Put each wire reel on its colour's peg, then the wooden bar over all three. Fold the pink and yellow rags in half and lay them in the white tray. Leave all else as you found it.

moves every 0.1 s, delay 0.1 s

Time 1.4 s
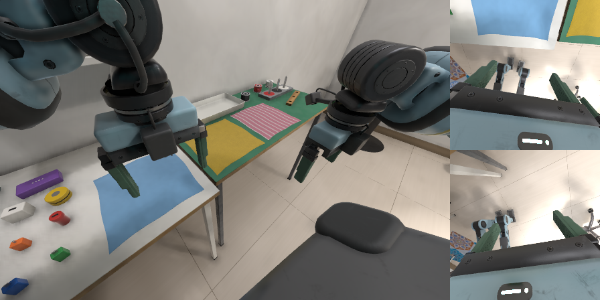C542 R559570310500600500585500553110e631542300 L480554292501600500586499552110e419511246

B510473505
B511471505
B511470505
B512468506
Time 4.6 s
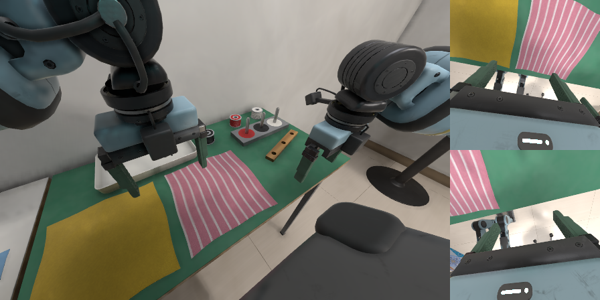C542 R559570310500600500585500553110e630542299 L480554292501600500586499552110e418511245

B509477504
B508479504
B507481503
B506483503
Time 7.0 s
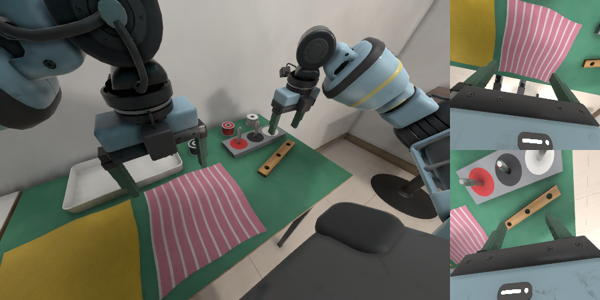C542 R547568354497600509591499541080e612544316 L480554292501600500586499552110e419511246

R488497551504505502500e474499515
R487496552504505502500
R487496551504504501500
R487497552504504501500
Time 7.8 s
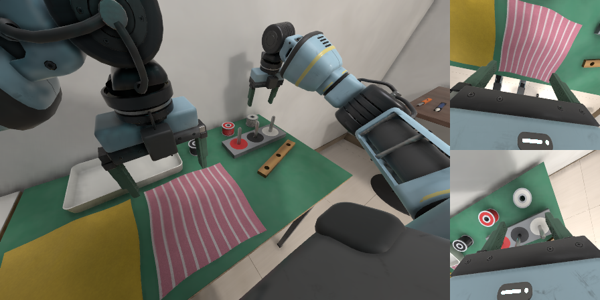C542 R537569397494598518596500528080e582541328 L480554292501600500586499552110e419511246

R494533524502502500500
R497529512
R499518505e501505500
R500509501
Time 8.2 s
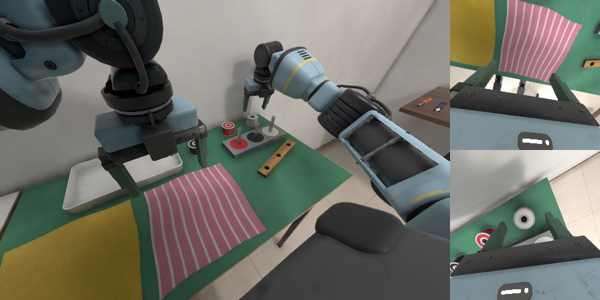C542 R535579404495598519596500526080e577544329 L480554292501600500586499552110e419511246

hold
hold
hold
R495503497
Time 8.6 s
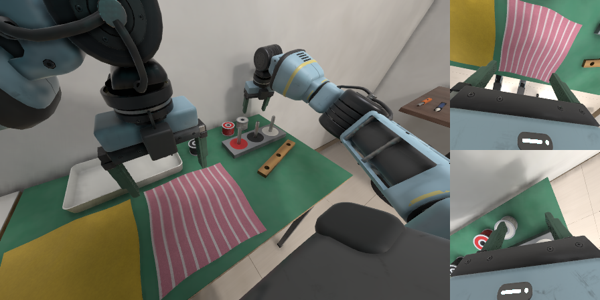C542 R535581404495598520596500526080e578544329 L480554292501600500586499552110e419511246

R489508494
R487517492
R488525493
R494525496
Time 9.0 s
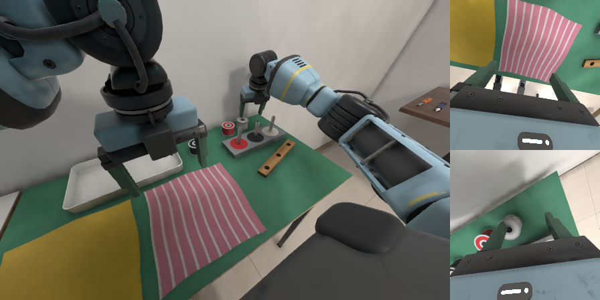C542 R531586401495598520596500526080e578547329 L480554292501600500586499552110e419511246

R497523498500500500460
R498524498499499498460
R501525499498499495460
R507525500498500494460
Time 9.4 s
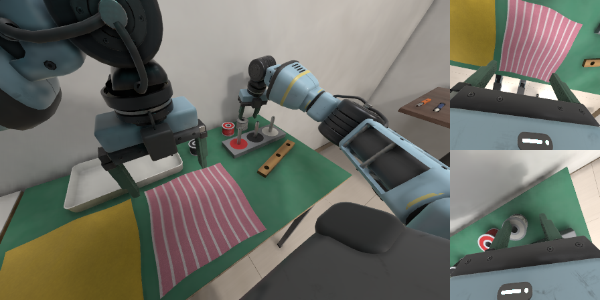C542 R527587401489597521596505527045e579550329 L480554292501600500586499552110e419511247

R512525502498500493460
R517525503498501493469
hold
hold
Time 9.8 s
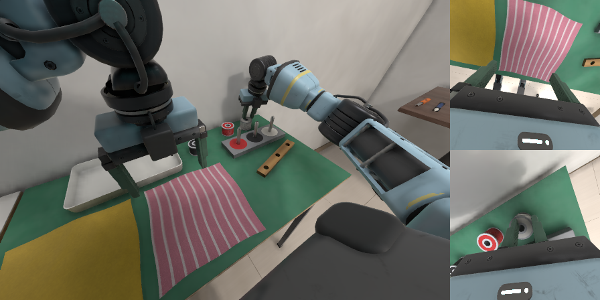C542 R528587401489597521596505527027e579550329 L480554292501600500586499552110e419511247

hold
R504525502499500494500
hold
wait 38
R503520502499500494510
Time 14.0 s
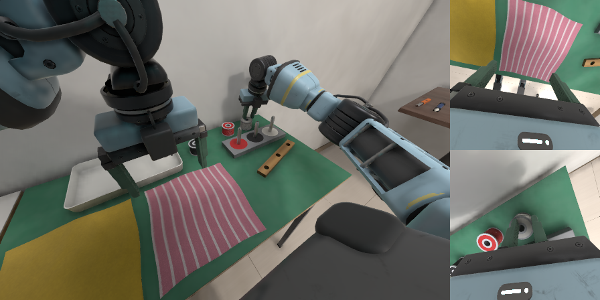C542 R529587401490597521596504527027e580550329 L480554292501600501586499552110e419511247

R503513502
R503502501
R498491499500500496540
R497487498500504498540
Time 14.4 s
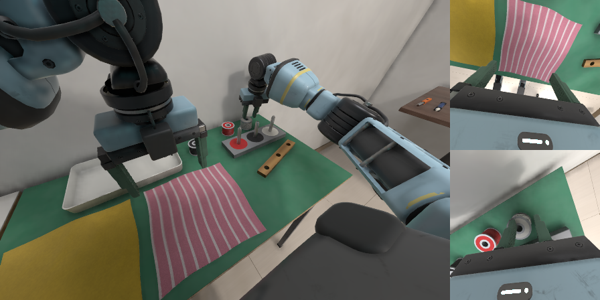C542 R530586400493598520596501526043e579549328 L480554292501600500586499552110e419510246

R497488496500509499529
R497493494500513499500
R495495493500515499500
R496497494500513500500e499496501
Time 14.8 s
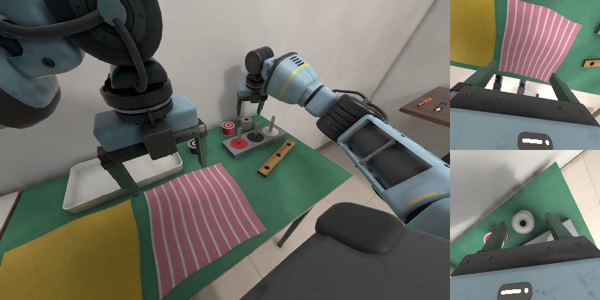C542 R528581398498598521599500512080e577547329 L480554292501600500586499552110e419510246

R497498496500509500500
hold
hold
hold
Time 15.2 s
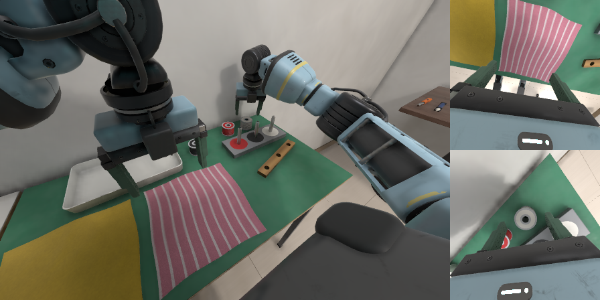C542 R527580397500598521600500501080e577546329 L480554292501600500586499552110e419510246

hold
R500506500
R500512500
R500520500
R500525500
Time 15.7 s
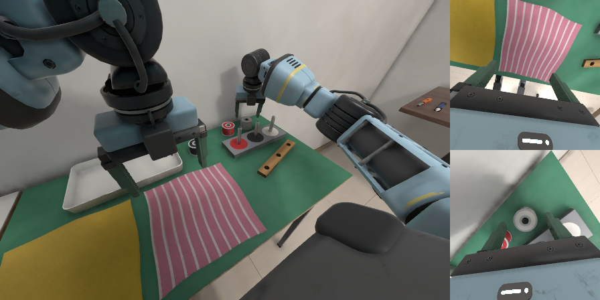C542 R527584397500598521600500501080e577547329 L480554292501600500586499552110e419510246

R500523500
R500515500500500500460
R500508500500500500460
R499504500500500500460
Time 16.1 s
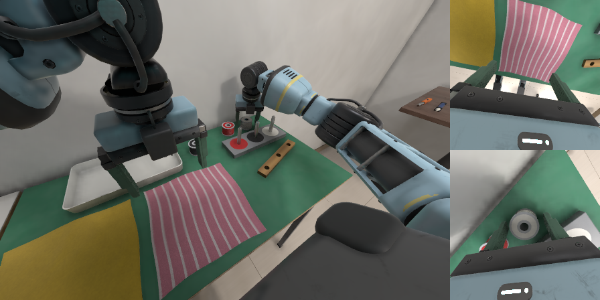C542 R527592397500598521600500501059e578552328 L480554292501600500586499552110e419511246

R499501500500500500460
R500501500500500500490
R500501500500500500490
R500501500500500500490
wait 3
R500494500
R501486499
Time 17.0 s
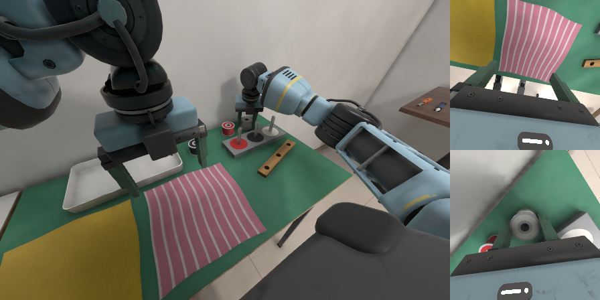C542 R527592397500598521600500501052e578552328 L480554292501600500586499552110e419511246

R503471498
R507460495
R515454490
R523456485e522483497
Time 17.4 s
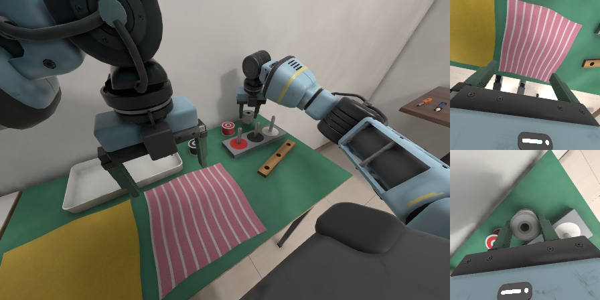C542 R529579395500598521600500501052e581546328 L480554292501600500586499552110e419510246

R530464481e532485493
R535471477e536491491
R538481475e540498487
R535490477
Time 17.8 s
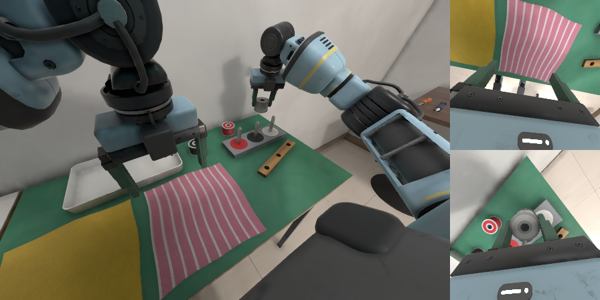C542 R543564386500598521600500501052e596542324 L480554292501600500586499552110e419511246

R523501485
R510510494
R502509498
hold
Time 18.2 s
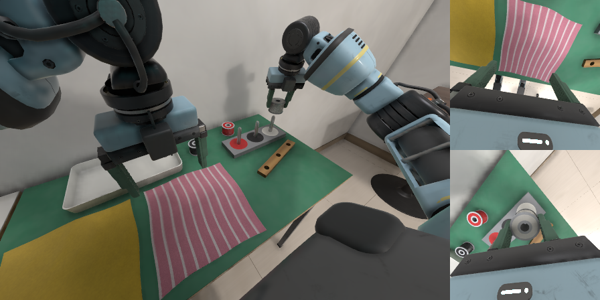C542 R551565381500598521600500501052e603543321 L480554292501600500586499552110e419511246

R500500500
hold
hold
R499504500
R498509499
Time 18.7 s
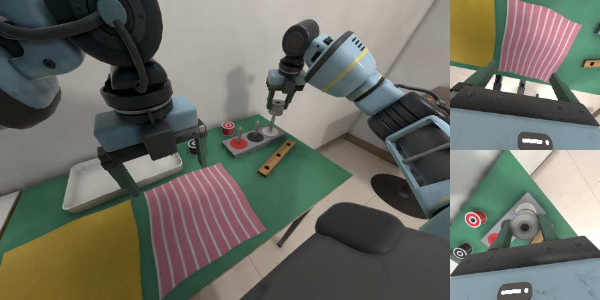C542 R551565381500598521600500501052e603543321 L480554292501600500586499552110e419510246

R498513500
R499515500
R500522500
R501528500
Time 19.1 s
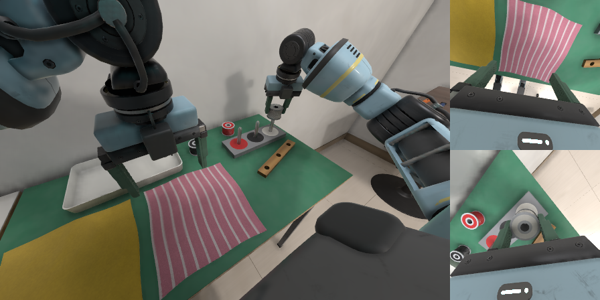C542 R551572381500598521600500501052e605546320 L480554292501600500586499552110e419510246

R500531500
R500528500
R500522500
R500513500
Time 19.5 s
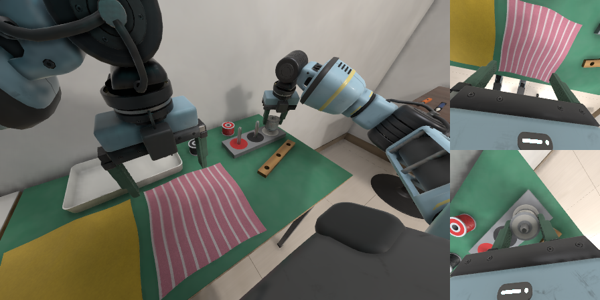C542 R551584381500598520600500501052e607550319 L480554292501600500586499552110e419510246

R500505500
hold
hold
R500499500500500500512
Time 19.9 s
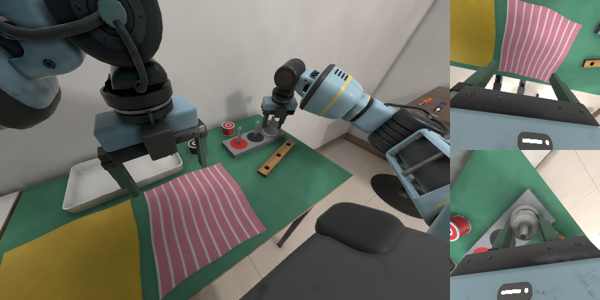C542 R551587381500598521600500501052e607551319 L480554292501600500586499552110e419511246

R500496500
R500488500
R499478500e498489502
R495466500e491486506
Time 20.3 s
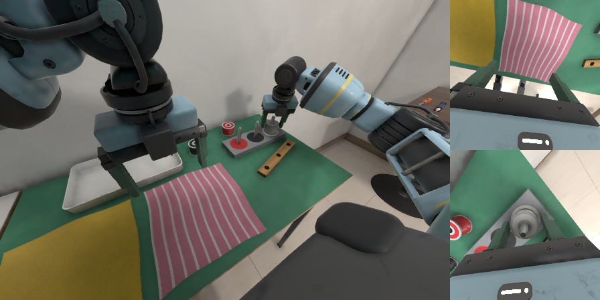C542 R551585381500598521600500501064e607550319 L480554292501600500586499552110e419511246

R490459501500499500516
R480468502498494499500
R471482502496489499500
R462499503494486498500
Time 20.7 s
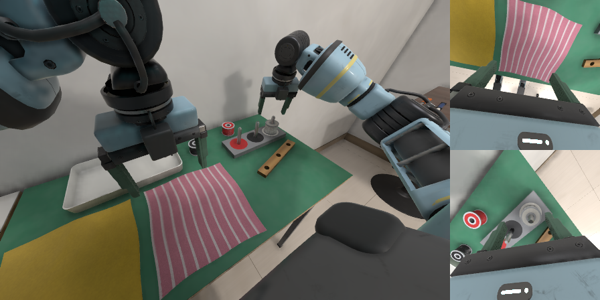C542 R544569382499598519600499507080e597544324 L480554292501600500586499552110e419511246

R457510504494484498500
R452517504493483498500
R452520504493483499500
R452520504494483499500
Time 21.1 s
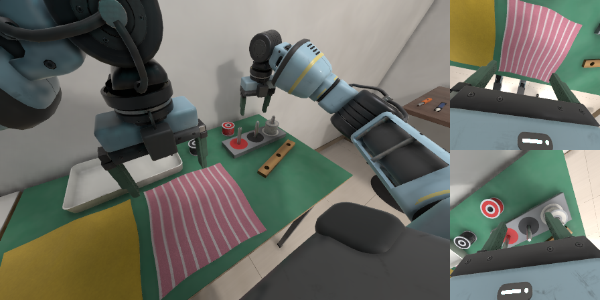C542 R525574383499600508595499531080e577545329 L480554292501600500586499552110e419511246

R457518504495485499500
R468513503497489499500
R480508502498493499500
R491504501
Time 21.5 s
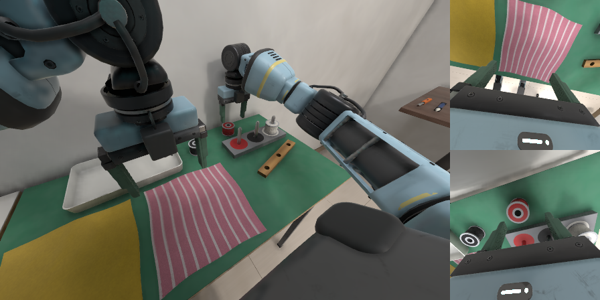C542 R509580384500600501587500549080e560544329 L480554292501600500586499552110e419510246

R497501500500499500500
hold
hold
R500506500
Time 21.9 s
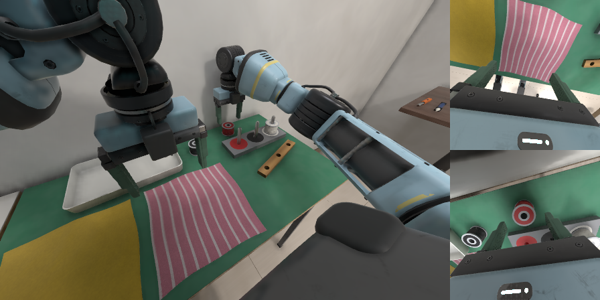C542 R507581384500600500586500551080e558544329 L480554292501600500586499552110e419511246

R500513499e505505500
R500521499e506508500
R499526499
R498523499
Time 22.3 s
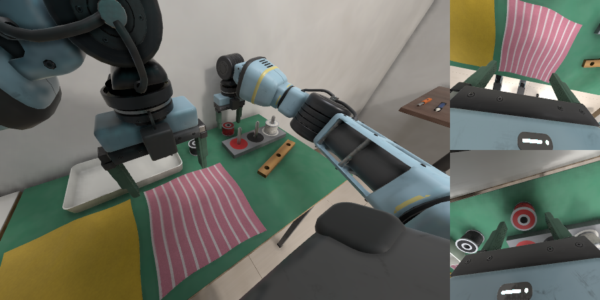C542 R507588384500600500586500551080e560546329 L480554292501600500586499552110e419511246

R499516500500500500460
R500507500500500500460
R500504500500500500460
R500501500500500500460
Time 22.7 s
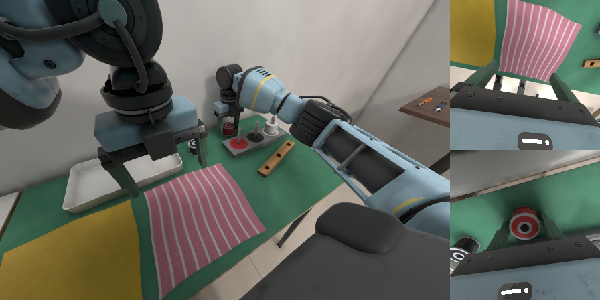C542 R507594384500600500586500551057e560550329 L480554292501600500586499552110e419511246

R500500500500500500460
R500500500500500500490
R500500500500500500490
R500500500500500500490
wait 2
R501494499
R502485496
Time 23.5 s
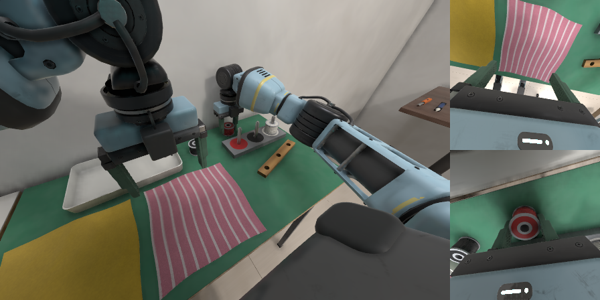C542 R507594384500600500586500551052e560550329 L480554292501600500586499552110e419511246

R503474491500496500500
R506467485500492500500
R508461479500487501500e520486502
R509459475500484500500e524479500
